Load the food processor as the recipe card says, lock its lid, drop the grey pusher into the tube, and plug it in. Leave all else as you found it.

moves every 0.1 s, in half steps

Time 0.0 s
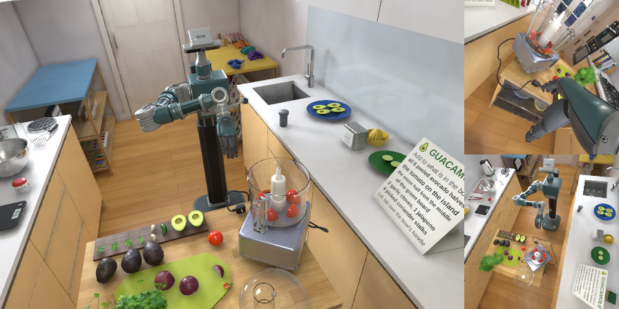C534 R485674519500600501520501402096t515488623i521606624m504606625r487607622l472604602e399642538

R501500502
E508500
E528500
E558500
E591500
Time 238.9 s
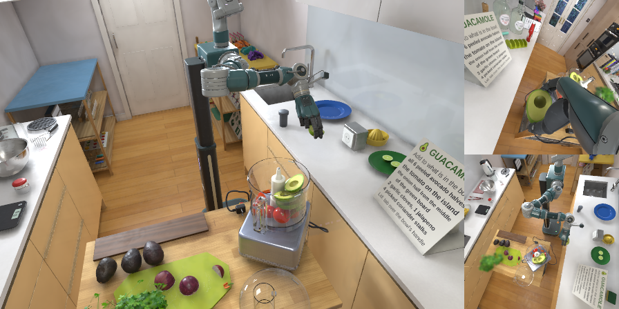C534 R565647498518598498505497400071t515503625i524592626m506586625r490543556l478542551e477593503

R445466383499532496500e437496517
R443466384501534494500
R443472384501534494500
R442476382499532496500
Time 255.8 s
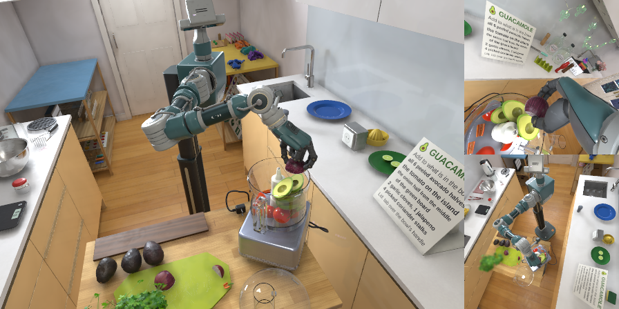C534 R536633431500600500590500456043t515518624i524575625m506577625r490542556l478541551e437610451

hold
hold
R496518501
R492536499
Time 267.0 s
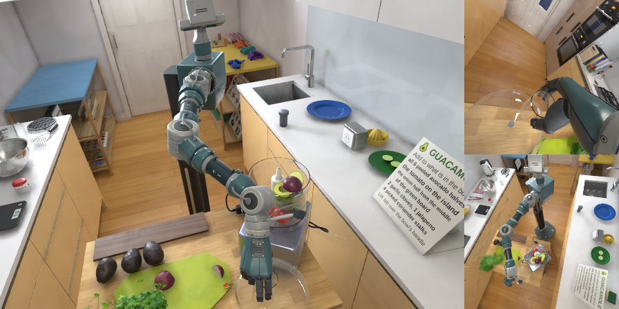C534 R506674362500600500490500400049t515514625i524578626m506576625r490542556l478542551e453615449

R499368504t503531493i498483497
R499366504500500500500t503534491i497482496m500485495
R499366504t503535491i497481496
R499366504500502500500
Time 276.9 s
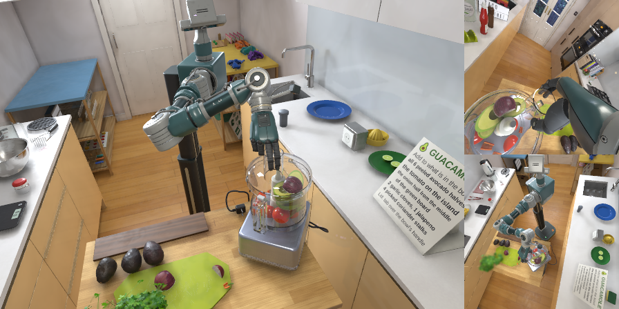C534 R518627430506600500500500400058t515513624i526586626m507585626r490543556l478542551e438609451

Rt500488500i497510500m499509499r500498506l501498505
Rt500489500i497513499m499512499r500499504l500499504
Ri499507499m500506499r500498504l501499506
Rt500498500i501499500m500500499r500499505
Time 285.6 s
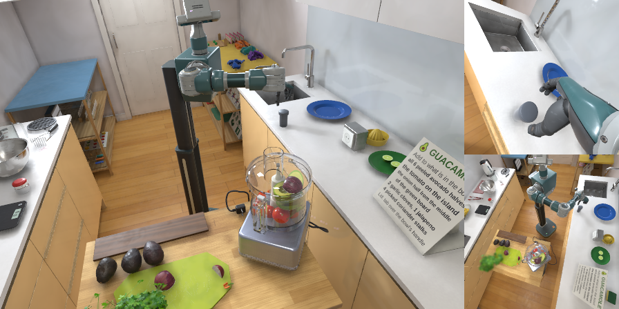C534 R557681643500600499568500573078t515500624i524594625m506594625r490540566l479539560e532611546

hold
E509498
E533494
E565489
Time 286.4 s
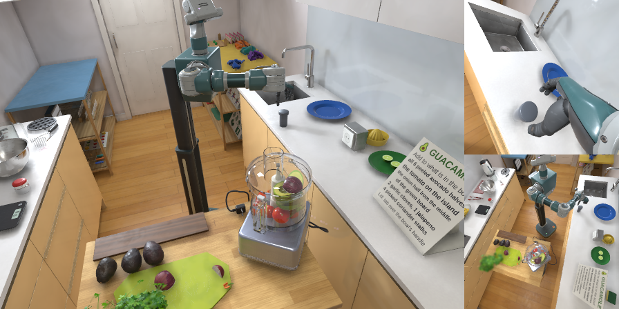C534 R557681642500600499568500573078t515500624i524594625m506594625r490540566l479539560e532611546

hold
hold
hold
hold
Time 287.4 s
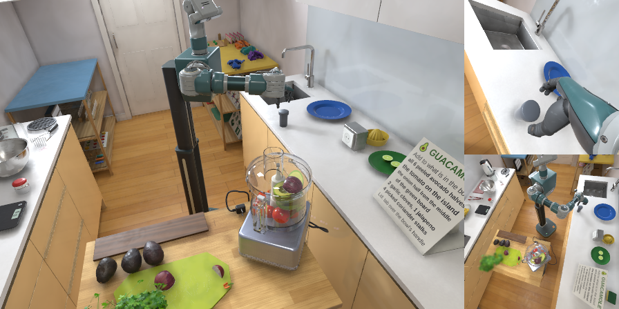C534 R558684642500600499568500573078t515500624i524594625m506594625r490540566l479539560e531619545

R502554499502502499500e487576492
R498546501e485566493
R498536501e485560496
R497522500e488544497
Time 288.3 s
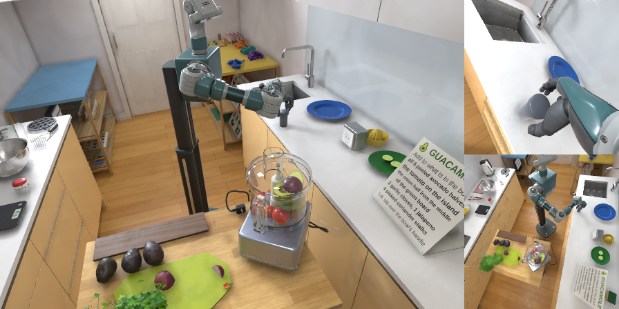C534 R558698642500600500569500573078t515500624i524594625m506594625r490540566l479539560e527637543

R500502503t500504500i500496500m500497500e496512501
R502506503t500509500i500491500m500491500e493520500
R501506502t500513500i500487500m500488500
Rt500512500i500487500m500488500
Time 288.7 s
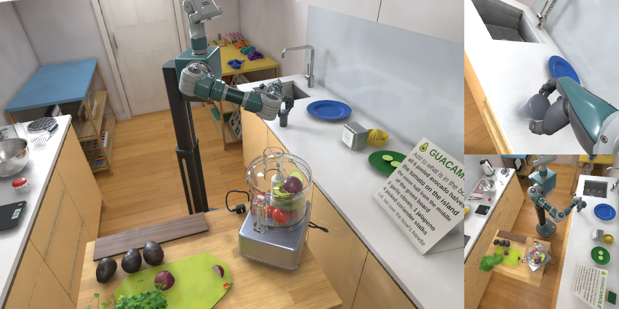C534 R558699642500600500569500573061t515509624i524584625m506585625r490540566l479539560e526640544

Rt500506500i500494500
R497494500t500506500m500498500r500500499l500500499
R498470497t501517498i499494499m500495499r500500497l500500497e500500493
R497442490500502500500t502526496i499489499m500490498l501500497
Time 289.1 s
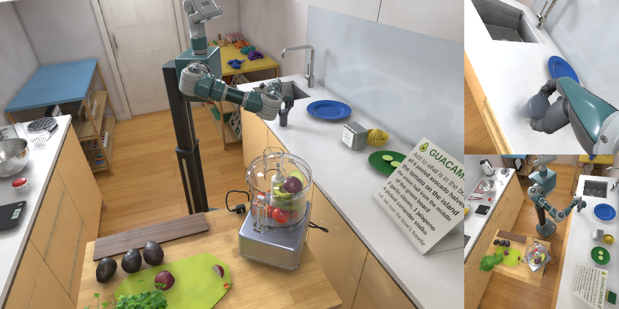C534 R559696642500600500569500573052t515513624i524580625m506581625r490540565l478539558e526640543

R492418469500504500500r500500497
R489406444500506500500t502526495i499484498m500486497r500500497l501501498
R483414416500508500500r500500497l500500498
R480428395500510500500r500500497l500500498e481458403
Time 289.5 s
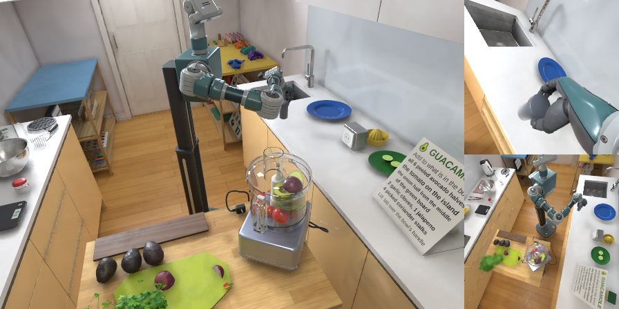C534 R556678631501600500572499570050t515514625i524579625m506580625r491540561l479540555e526632531

R479436384498512501500t502527494r500500497l500500498e470456395
R478440382498512501500e460458395
R477442385498514501500r500501498l500501498e451462397
R477442385498514501500e442462401
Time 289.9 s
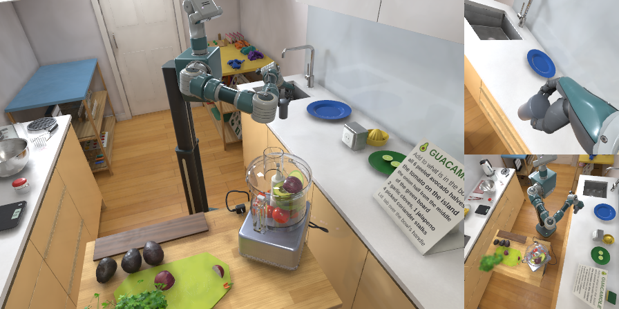C534 R552665605501600500578499563050t515514624i525579625m506580625r491540558l479540553e518624509

R480442385498512501500e433462405
R480440385498512501500r499501499l500501499e422466408
R479440384498512501500e412466411
R477442385498512501500e404466417
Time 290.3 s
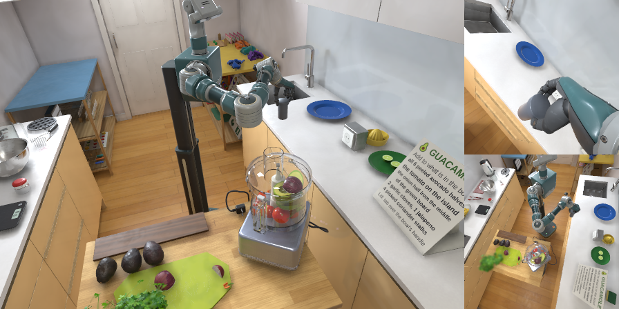C534 R547652580501600500583499555050t515514624i525579625m506580625r490541557l478541551e502616489

R479440387498512501500t503527495i498485498r500501499e399466427
R479438387498512501500
R480440385498512501500
R479442384498514501500
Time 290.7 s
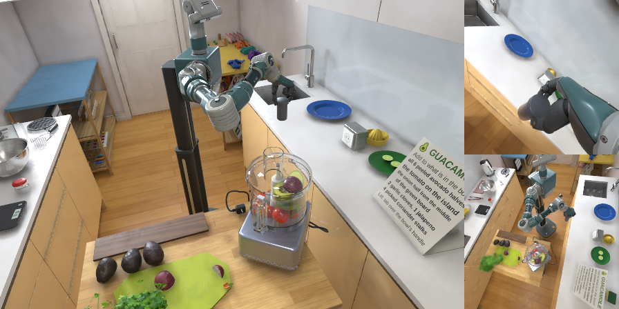C534 R543640556501600500588499548050t515514625i524579626m506580625r490542556l478542551e480610476

R480440385498514501500
R479440387498512501500
R479440387498512501500
R479440387500512500500
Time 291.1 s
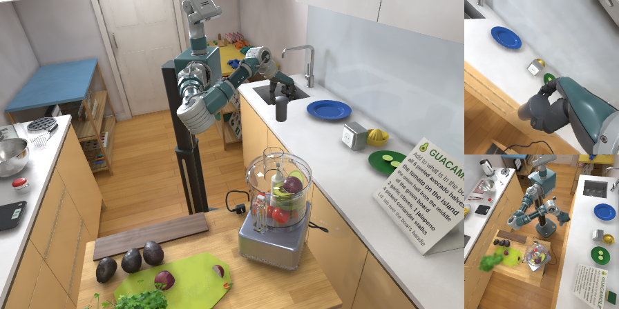C534 R538627530500600500592500539050t515514625i524579626m506580625r490542556l478542551e459608470

R480440388500512500500
R477440388498514501500
R478440389498514501500
R480440388498512501500
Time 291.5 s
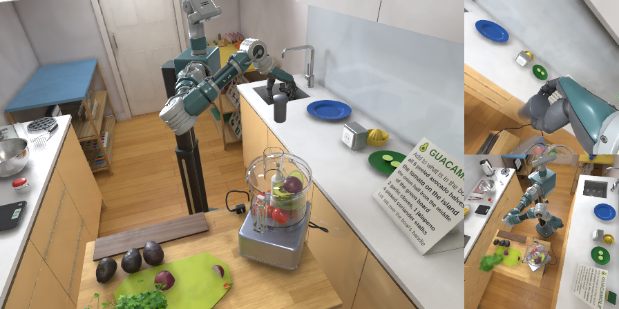C534 R533614506500600500595500530050t515514625i524579626m506580625r490542556l478542551e447607469

R479440387498512501500
R479440387498514501500
R479444387498514501500e494490502
R479446387498512501500e501484502
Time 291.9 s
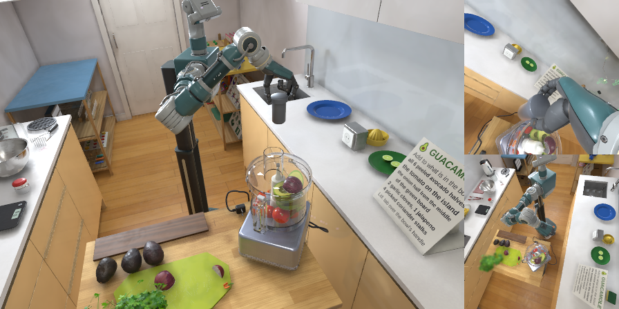C534 R529602480500600501598500521050t515514625i524579626m506580625r490542556l478542551e444605469

R476452383498512501500e508484501
R477460381498514501500
R477470378497514500500
R478476379497514500500
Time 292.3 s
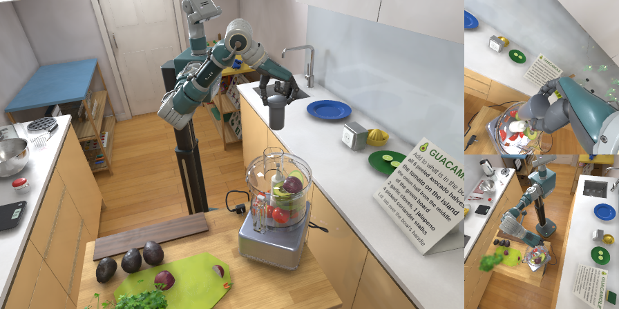C534 R525594457500600501599500513050t515514625i524579626m506580625r490542556l478542551e447602470

R479484387498512501500
R483490399498510501500
R487496425496508501500t504527494r500501499
R490498453496506501500
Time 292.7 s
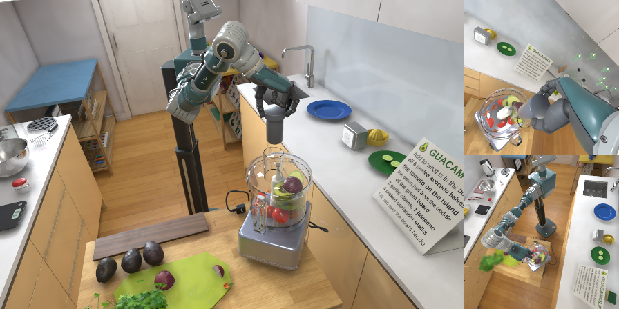C534 R520591433501600502600499505050t515514625i524579626m506580625r490542556l478542551e454597471

R493498478
R498498494
R500498503498502501500
hold
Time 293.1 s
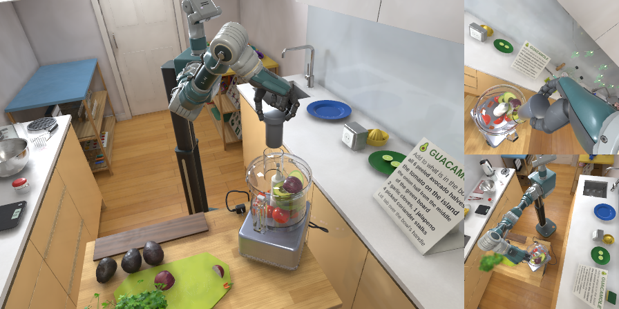C534 R519591428500600500600500503050t517514625i524579626m506580625r490543556l478542551e456596471

R498498504
Rt501527494
R496500505
R496514505
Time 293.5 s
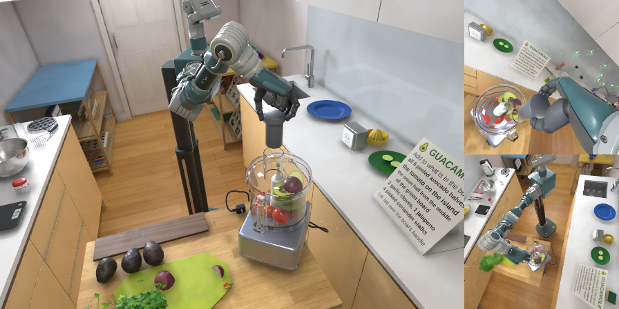C534 R519591428500600500600500503050t516514624i524579626m506580625r490543556l478542551e456596471

R494528505
R495530504
R495524504
R498520504
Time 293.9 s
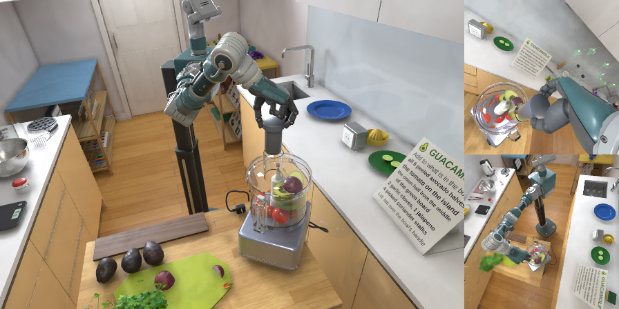C534 R519597428500600500600500503050t516514624i524579626m506580625r490543556l478542551e452600470

R498522504
R499528506
R498536504
R497550502
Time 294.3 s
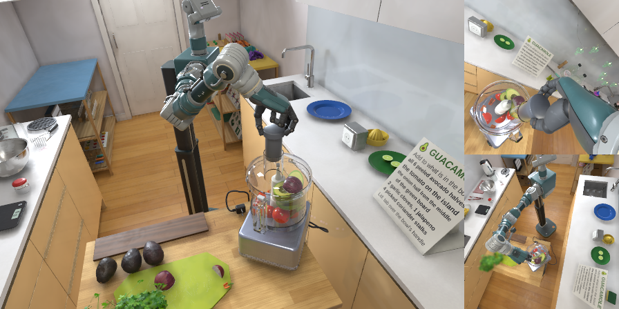C534 R519604428499600500600501503050t516514624i524579626m506580625r490543556l478542551e448603469

R498560504
R498556504
R496544505
R496524505
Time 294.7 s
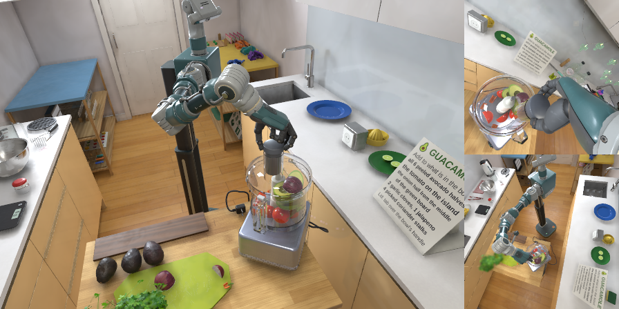C534 R519616428500600500600500503050t516514624i524579626m506580625r490543556l478542551e441607469

hold
R498498504
hold
hold
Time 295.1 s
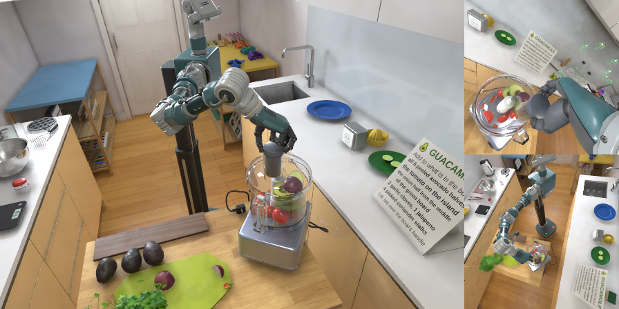C534 R519617428500600500600500503050t516514624i524579626m506580625r490543556l478542551e440607469

hold
R499498506
hold
Rt500527494m500488497
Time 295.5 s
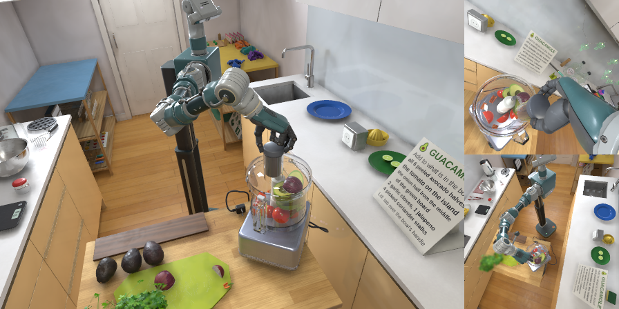C534 R519617428500600500600500503050t516514624i524579626m506580625r490543556l478542551e440607469

hold
hold
Rt501514498i499493499m500494499
R499496506t501500500i500501500m500499500
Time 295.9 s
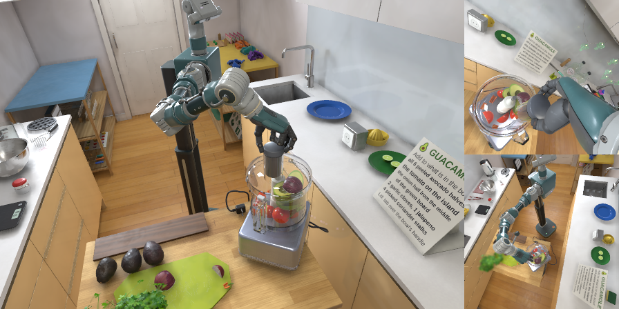C534 R519617428500600500600500503051t514514624i524579626m506580625r490543556l478542551e440607469

Rt501499500m500501500
Rt501499500i500502500m500501500
Rt501499500i500502500m500502500
Rt501498500i500503500m500503500
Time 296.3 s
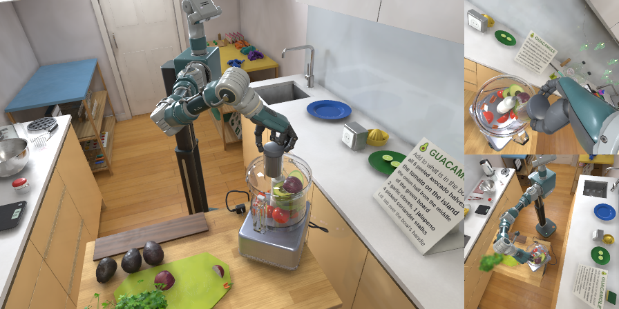C534 R519617429500600500600500503055t515511624i524581626m506582626r490543556l478542551e440607469

Rt500492500i500507500m500508500r500500503l500499501
Rt500488500i499512500m500512500r500499503l501498505
Rt500488500i499512500m500512500r500498507l500499504
Rr500499504l500499503
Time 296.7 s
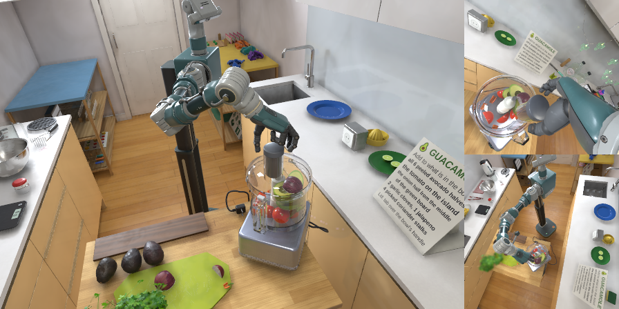C534 R519616429500600500600500503079t515500625i524594626m506594626r490541560l479540555e440607469

Rl500500502
Rr500500502
Rl500500502
R495496504r500500502
R496480505r500500502l500500502
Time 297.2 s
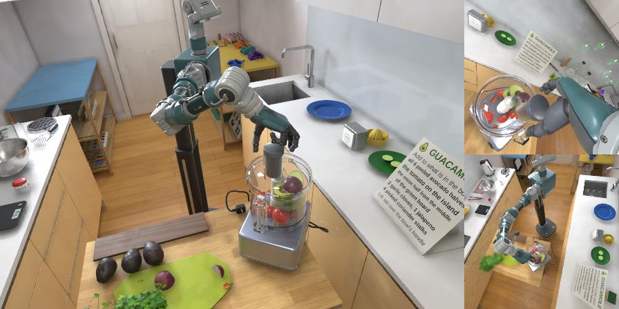C534 R519616429499600500600501503085t515497624i524596626m506597626r490541564l478540558e440607469

R498452504e524484502
R499436506l501500501
R499440506r500499501
R498460504
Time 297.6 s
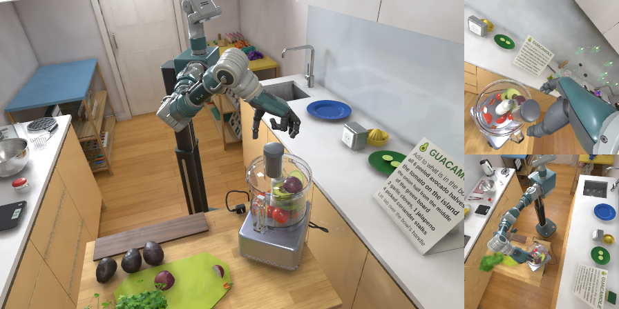C534 R519605429500600500600500503085t515497624i524596626m506597626r490540566l479540559e446603469

R497478502
hold
hold
hold
hold
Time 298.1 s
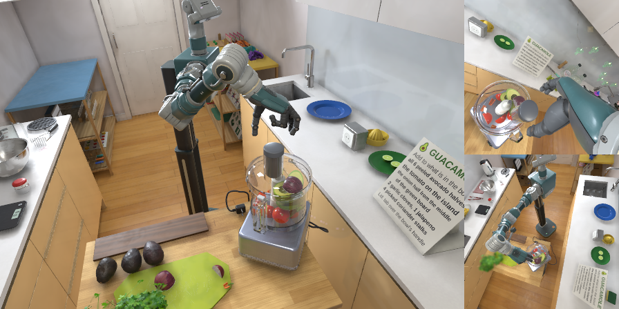C534 R519603428500600500600500503085t515497624i524596626m506597626r490540566l479540559e448602470

Ri500501500m500499500
Rt500498500i498503500m499486498
Rt500495499i495506499m498460482
Rt500493499i493507498m499454463
Rt500493499i494505498m501467454
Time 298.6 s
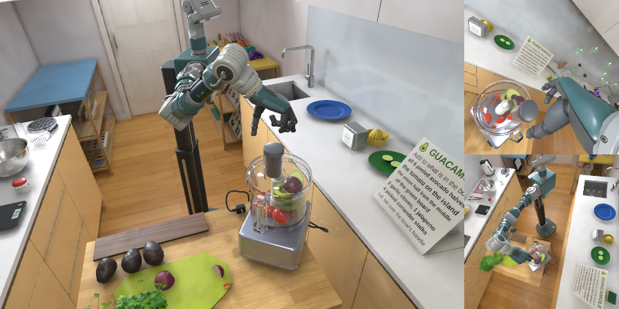C534 R519603429500600500600500503073t515492624i519603625m505557606r490540566l479540559e448602470

hold
hold
hold
hold
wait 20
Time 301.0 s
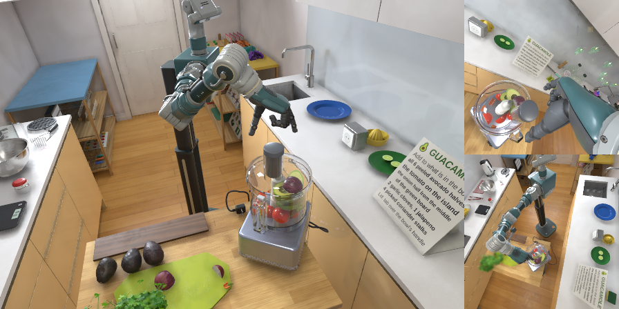C534 R519603429500600500600500503072t515488623i515605623m506544575r490540566l479540559e448602470

B497498495
B489492482
B477484464
B466478448
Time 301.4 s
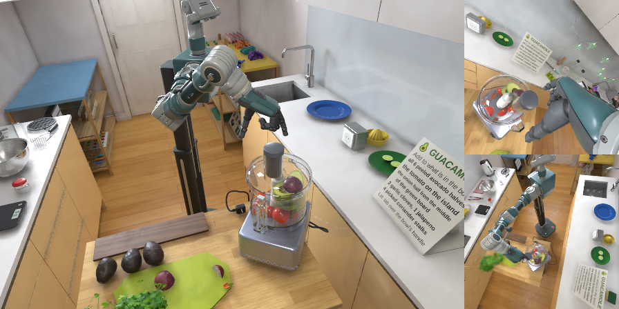C534 R507603424499600500600501498072t515488623i515605623m506544575r490540566l479540559e436602467

R482498500500500497500 B459475439
B459475439
R507496510 B464477447
B474483461
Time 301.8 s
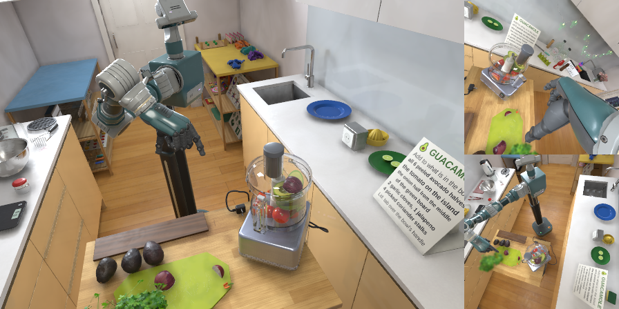C534 R452603409501600500598499480072t515488623i515605623m506544575r490540566l479540559e394602465

B487492480
hold
hold
hold
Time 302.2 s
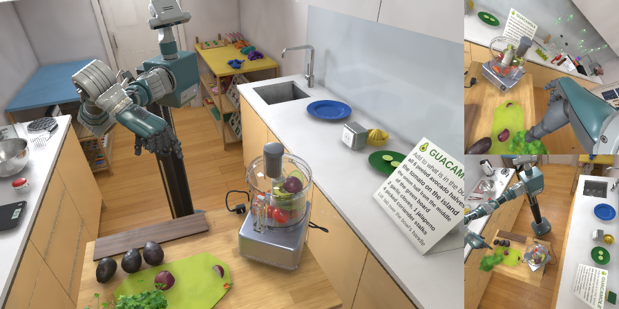C534 R444603408500600500597500477072t515487623i515605623m506544575r490540566l479540559e386602465

hold
hold
hold
hold
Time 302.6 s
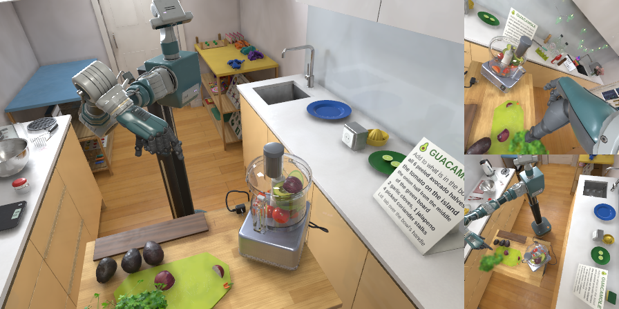C534 R444603407500600500597500477072t515487623i515605623m506544575r490540566l479540559e386602465

hold
hold
hold
hold
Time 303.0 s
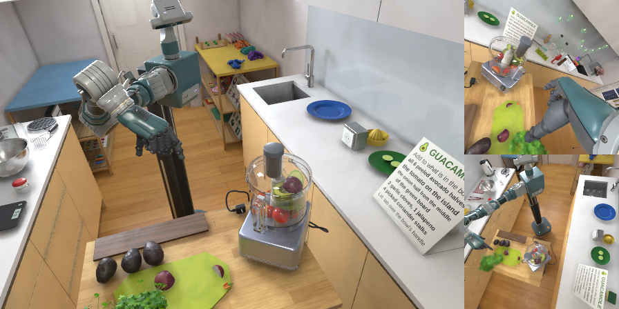C534 R445603407500600500597500477072t515487623i515605623m506544575r490540566l479540559e386602465

hold
hold
hold
hold
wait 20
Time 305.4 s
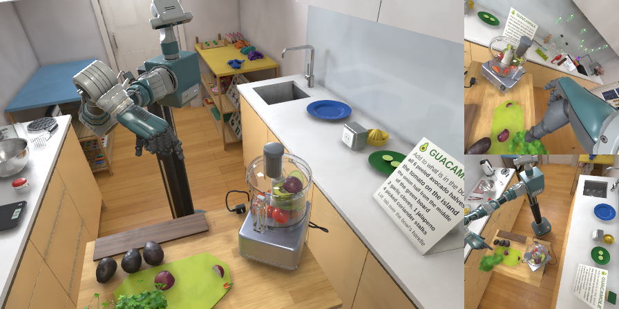C534 R445603407500600500597500477072t515487623i515605623m506544575r490540566l479540559e386602465

R508520522496496499500t500506502i500494502
R522546540493492499500t500512502i500486502
R532570559488488498500t500515501i500483501
R541584574487484497500t500511500i500488500
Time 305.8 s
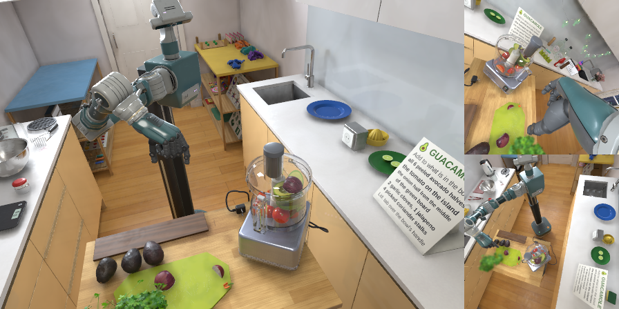C534 R449612414500600495598499482053t515499625i515591626m506544575r490540566l479540559e378606468

R546594583487482497500t500508499i500491500
R548598584485482496500
R548602584485482496500t500505500i500496500
R548602584487482494500t500501500i500499500
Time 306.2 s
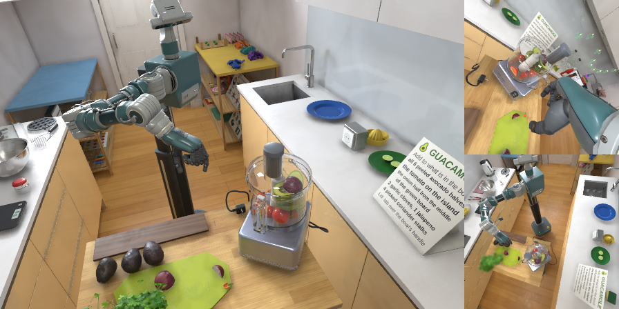C534 R460636433503599483600496497040t515508624i515582625m506544575r490540566l479540559e365608473

R549600583487482494500t500508500i500493500m500500499r500500499
R549600583487482494500t500501500i500499500r499500500
R548600584487482494500t500505500i500495500
R546600583486482492500t499500500i500503500
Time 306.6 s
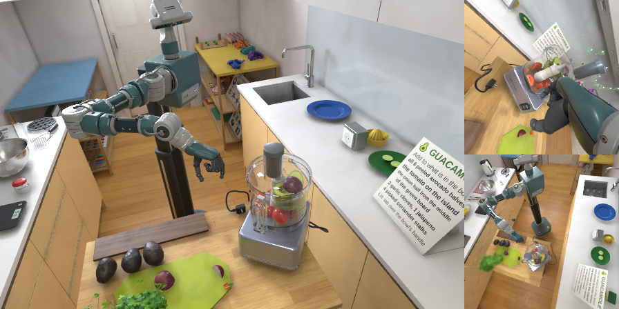C534 R471657449509596474599493510033t515513624i515578626m506544574r490540566l479540559e364608474

R546600583486482492500
R548600584486480492500t500499500
R548600584488482493500r501500500
R546598583488482493500
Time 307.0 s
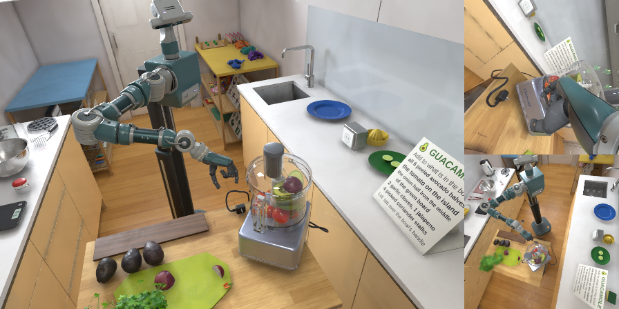C534 R482679465518593467597490523035t515512624i515581626m506544574r490540566l479540559e371612470

R541594577488484493500
R533586567491486493500e555536483
R521568545494490495500e540526488
R511548522495494496500e523516493
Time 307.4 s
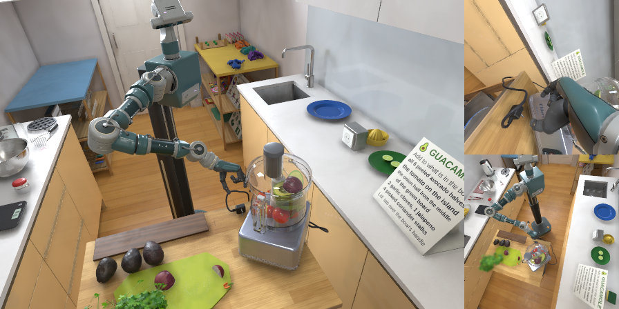C534 R488696476524590463594488533035t515512624i515581626m506544574r491540566l479540559e382619466

R501528508e511512499
R500510503
R500500503
hold
hold
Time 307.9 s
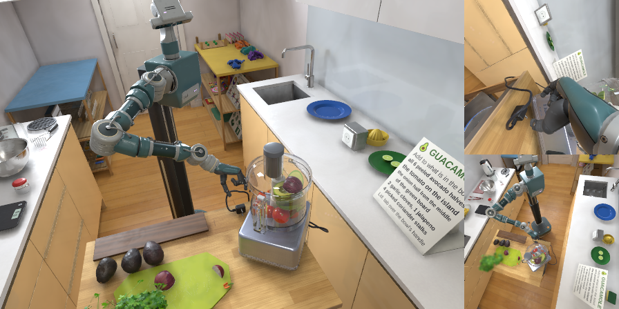C534 R489698477525589463593488533035t515512624i515581626m506544574r491540566l479540559e384621466

hold
R499524494
R500550487502500501500
R503558487
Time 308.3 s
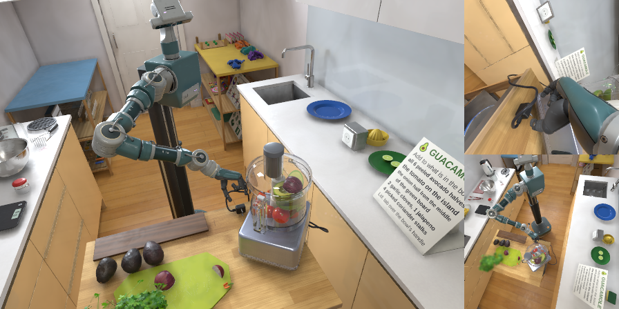C534 R489705475525590463594488533035t515512624i515581626m506544574r491540566l479540559e386623466

R506550489
R503538493
R502528497
R500516500
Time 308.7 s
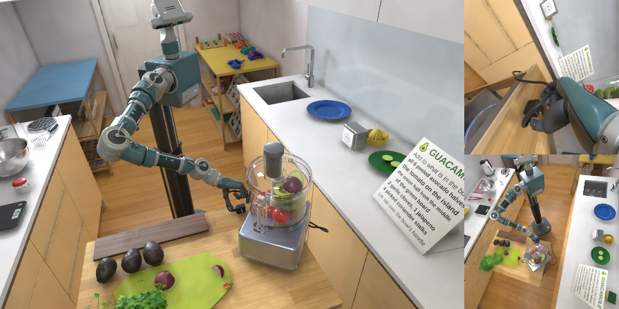C534 R490713473525590463594488533035t515512624i515581626m506544574r491540566l479540559e389628466

hold
hold
R500498503
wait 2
R503506500501502498500t500506500i500495500
R504510498t500511500i500489500
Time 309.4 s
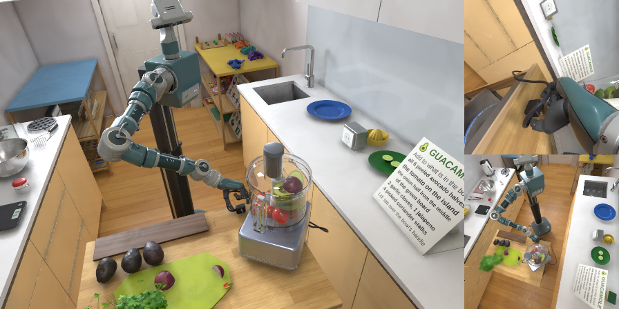C534 R490714472525590464594487533034t515513624i515580626m506544574r491540566l479540559e389629466

R501508498t500512500i500488500
R500504500t501499500i500488500
Rt501504499i500494499
Rt502512498i501488497m500500498r500500498l500500498
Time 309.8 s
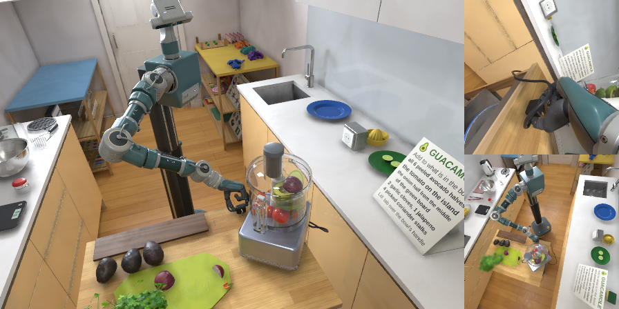C534 R491715472525590464594487532026t514516624i515571626m506544574r491540566l479540559e390630466

Rt502520497i502484496m500500497r500500497
R496498502t502518497i502484496m500500497l501500497
R497476500m500500497r500500497
R499450502i502483496m500500497r500500497l501500498
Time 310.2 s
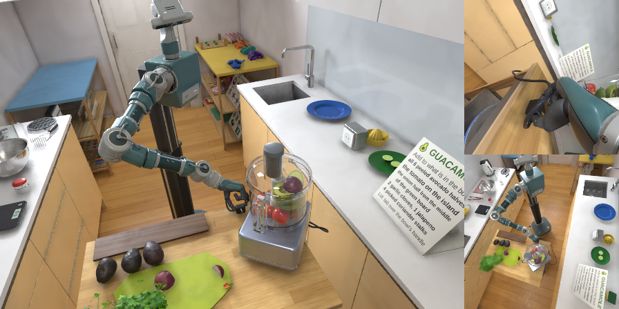C534 R490714472525590464594487532022t514520624i515570625m506544570r491540563l479540557e389629466

R499422502t502517497m500500497l500500498
R500404503m500500497r499500497l500500498
R499392502497500500500
R499390502m500500497r500501497l500501498
